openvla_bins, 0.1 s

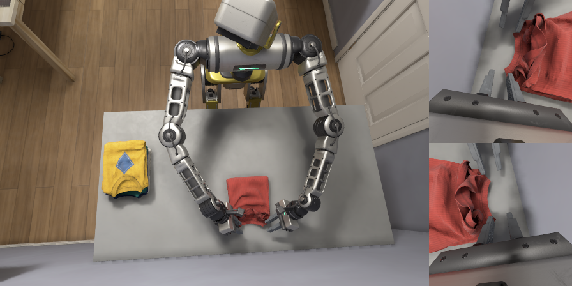R 100 346 1007, 56 56 60, 6 70 -71, 28. L 227 341 1013, -58 60 55, -7 -71 71, 27. Base. Camera 1902, 4 -26 -96

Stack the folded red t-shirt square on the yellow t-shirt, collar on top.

128 129 128 127 128 128 65 128 129 128 127 128 128 63 128 128 128
